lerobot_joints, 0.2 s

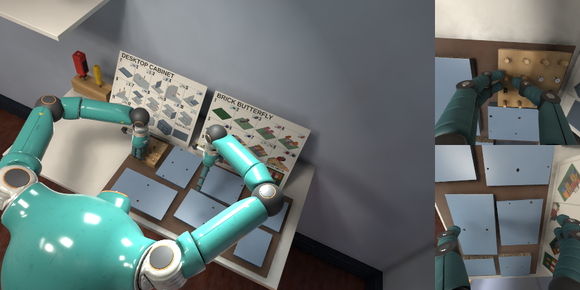R joints 101 59 -88 97 -81 78 -122, 492 -172 144, 0 0 -100, 100 0 0, 126, tips 0 -88 138, 12 86 139, -12 86 139. L joints 85 47 -76 94 -97 82 65, 486 124 60, 0 1 -100, 100 1 0, 14, tips 0 16 145, 12 -15 147, -12 -15 147. Torso joints 470. Base. Camera -193 -351 1284, 58 14 -80, 41 -90 13
{"right_j1.pos": 101.3, "right_j2.pos": 59.1, "right_j3.pos": -87.9, "right_j4.pos": 97.3, "right_j5.pos": -81.0, "right_j6.pos": 77.6, "right_j7.pos": -122.0, "right_grip.pos": 100, "right_thumb_x.pos": 0.0, "right_thumb_y.pos": -87.6, "right_thumb_z.pos": 137.9, "right_index_x.pos": 11.5, "right_index_y.pos": 86.3, "right_index_z.pos": 139.2, "right_middle_x.pos": -11.5, "right_middle_y.pos": 86.0, "right_middle_z.pos": 139.2, "left_j1.pos": 84.9, "left_j2.pos": 47.3, "left_j3.pos": -75.7, "left_j4.pos": 93.6, "left_j5.pos": -96.5, "left_j6.pos": 81.9, "left_j7.pos": 64.7, "left_grip.pos": 11, "left_thumb_x.pos": 0.0, "left_thumb_y.pos": 16.0, "left_thumb_z.pos": 145.1, "left_index_x.pos": 11.5, "left_index_y.pos": -14.7, "left_index_z.pos": 146.5, "left_middle_x.pos": -11.5, "left_middle_y.pos": -14.7, "left_middle_z.pos": 146.5, "t1.pos": 469.6, "forward.pos": 0.0, "left.pos": 0.0, "turn_left.pos": 0.0}

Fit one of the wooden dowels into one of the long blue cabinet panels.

{"right_j1.pos": 101.3, "right_j2.pos": 59.0, "right_j3.pos": -87.9, "right_j4.pos": 97.3, "right_j5.pos": -81.0, "right_j6.pos": 77.6, "right_j7.pos": -122.0, "right_grip.pos": 100, "right_thumb_x.pos": 0.0, "right_thumb_y.pos": -87.4, "right_thumb_z.pos": 138.0, "right_index_x.pos": 11.5, "right_index_y.pos": 86.5, "right_index_z.pos": 139.0, "right_middle_x.pos": -11.5, "right_middle_y.pos": 86.2, "right_middle_z.pos": 138.7, "left_j1.pos": 84.9, "left_j2.pos": 47.3, "left_j3.pos": -75.6, "left_j4.pos": 93.7, "left_j5.pos": -96.5, "left_j6.pos": 82.0, "left_j7.pos": 64.7, "left_grip.pos": 5, "left_thumb_x.pos": 0.0, "left_thumb_y.pos": 12.5, "left_thumb_z.pos": 145.1, "left_index_x.pos": 11.5, "left_index_y.pos": -10.2, "left_index_z.pos": 146.5, "left_middle_x.pos": -11.5, "left_middle_y.pos": -10.2, "left_middle_z.pos": 146.5, "t1.pos": 469.6, "forward.pos": -0.2, "left.pos": 0.1, "turn_left.pos": 0.0}
